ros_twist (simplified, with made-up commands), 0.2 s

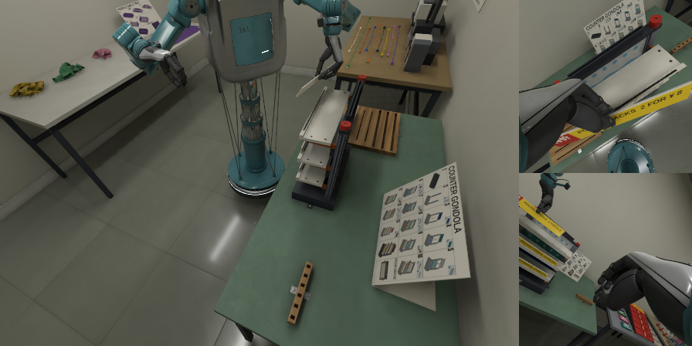R 393 -396 1228, 44 25 -86, 75 44 50, 19, tips 15 30 125, 24 64 126, 6 64 125. L 493 114 1168, -21 -48 -85, -67 -56 48, 1, tips 14 -38 125, 23 -51 126, 7 -55 125. Base. Camera 1213 -452 1600, -63 25 -74, 42 91 -5

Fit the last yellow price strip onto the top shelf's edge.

right_twist: {linear: {x: 0.000, y: 0.000, z: 0.000}, angular: {x: 0.00, y: 0.00, z: 0.00}}
right_gripper: {position: 0.020}
right_thumb: {thumb_x: 0.000, thumb_y: 0.000, thumb_z: 0.000}
right_index: {index_x: 0.000, index_y: 0.000, index_z: 0.000}
right_middle: {middle_x: 0.000, middle_y: 0.000, middle_z: 0.000}
left_twist: {linear: {x: 0.140, y: -0.106, z: 0.009}, angular: {x: 0.50, y: -0.12, z: 0.37}}
left_gripper: {position: 0.000}
left_thumb: {thumb_x: 0.000, thumb_y: 0.000, thumb_z: 0.000}
left_index: {index_x: 0.000, index_y: 0.000, index_z: 0.000}
left_middle: {middle_x: 0.000, middle_y: 0.000, middle_z: 0.000}
cmd_vel: {linear: {x: 0.000, y: 0.000}, angular: {z: 0.00}}
